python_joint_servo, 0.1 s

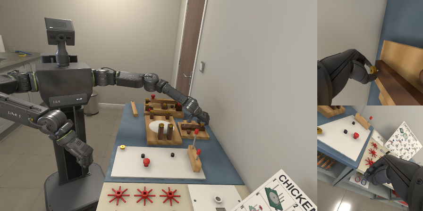R joints 105 25 -113 84 101 -38 7, 598 -23 962, 0 0 -100, 65 76 0, 0, tips 12 36 103, 20 42 105, 5 43 105, -9 35 51, -18 34 46. L joints 94 59 -117 45 57 -62 35, 521 705 925, -41 41 -82, -71 -70 1, 10, tips 12 -24 104, 13 -56 105, 5 -38 53, -9 -36 47, -18 -35 43. Torso joints 682. Base. Camera 1171 -116 1469, -74 53 -41, 54 83 10
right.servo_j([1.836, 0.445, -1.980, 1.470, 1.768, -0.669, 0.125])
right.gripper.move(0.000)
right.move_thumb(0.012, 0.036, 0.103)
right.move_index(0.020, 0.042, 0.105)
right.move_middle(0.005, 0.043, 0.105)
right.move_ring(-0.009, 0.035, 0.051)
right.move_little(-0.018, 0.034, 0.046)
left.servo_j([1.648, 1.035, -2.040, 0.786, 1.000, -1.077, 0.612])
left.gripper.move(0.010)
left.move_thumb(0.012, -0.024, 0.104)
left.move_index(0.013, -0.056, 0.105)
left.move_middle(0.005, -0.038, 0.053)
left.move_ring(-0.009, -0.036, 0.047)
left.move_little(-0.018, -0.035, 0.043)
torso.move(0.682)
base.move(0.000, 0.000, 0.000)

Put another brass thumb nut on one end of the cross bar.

right.move_thumb(0.013, 0.039, 0.103)
right.move_index(0.019, 0.039, 0.104)
right.move_middle(0.005, 0.041, 0.104)
left.servo_j([1.641, 1.034, -2.039, 0.783, 1.001, -1.071, 0.615])
left.gripper.move(0.000)
left.move_thumb(0.013, -0.036, 0.100)
left.move_index(0.015, -0.044, 0.101)
left.move_ring(-0.009, -0.035, 0.047)
